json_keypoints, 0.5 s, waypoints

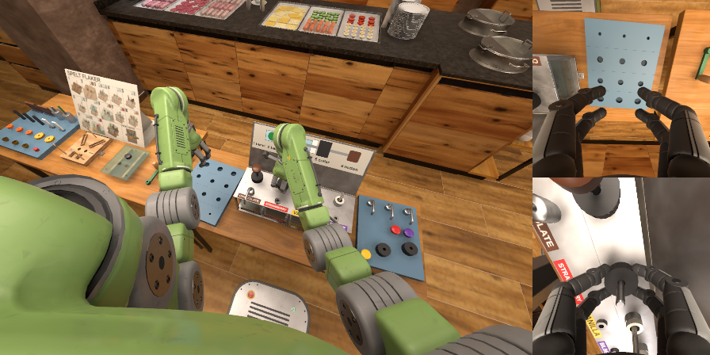R 519 75 161, 0 0 -100, 97 -24 0, 28, tips 19 -22 146, 18 22 146, -18 22 146, -18 -22 146. L 487 415 230, 0 0 -100, 4 100 0, 44, tips 18 30 146, 18 -30 147, -18 -30 147, -18 30 147. Base. Camera 102 22 839, 52 15 -84, 28 -96 0
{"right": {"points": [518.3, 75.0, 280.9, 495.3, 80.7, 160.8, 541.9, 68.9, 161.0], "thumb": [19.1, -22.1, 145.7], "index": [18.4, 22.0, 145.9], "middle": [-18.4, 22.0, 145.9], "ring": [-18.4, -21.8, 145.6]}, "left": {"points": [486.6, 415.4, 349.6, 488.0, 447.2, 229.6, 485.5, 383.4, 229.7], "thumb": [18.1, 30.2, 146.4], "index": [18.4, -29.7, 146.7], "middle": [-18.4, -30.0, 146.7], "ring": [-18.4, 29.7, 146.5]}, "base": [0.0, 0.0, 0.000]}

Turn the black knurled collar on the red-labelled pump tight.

{"right": {"points": [518.3, 75.6, 280.1, 492.5, 82.4, 160.1, 543.8, 67.9, 160.1], "thumb": [19.1, -25.2, 145.8], "index": [18.4, 24.8, 146.3], "middle": [-18.4, 24.9, 146.4], "ring": [-18.4, -24.9, 146.0]}, "left": {"points": [486.2, 415.5, 349.7, 487.7, 447.5, 229.7, 485.2, 383.6, 229.7], "thumb": [18.1, 30.3, 146.3], "index": [18.4, -29.8, 146.7], "middle": [-18.4, -30.1, 146.7], "ring": [-18.4, 29.8, 146.5]}, "base": [0.1, 0.1, 0.000]}
